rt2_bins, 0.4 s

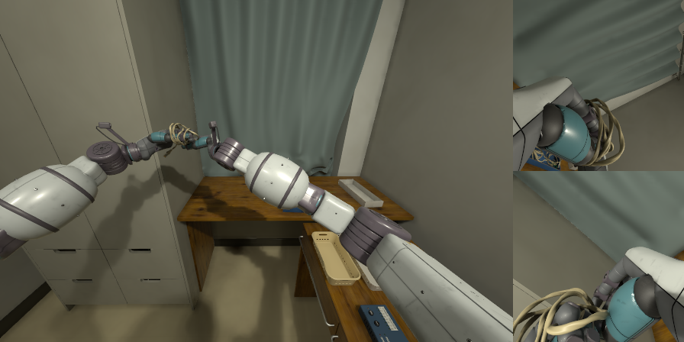R 863 277 598, 22 97 -14, 98 -21 2, 14, tips 20 40 153, 30 74 155, 6 74 154. L 789 243 649, -8 -99 14, -100 8 -1, 0, tips 21 -53 153, 30 -65 156, 7 -57 152. Base. Head 0 23. Camera 179 0 770, 92 0 -39, 0 -100 0

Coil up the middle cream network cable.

0 138 132 152 129 127 124 245 129 129 128 128 128 128 128 128 128 128 128 128 128 128 128 255 128 128 128 128 128 128 128 128 128 128 128 128 128 128
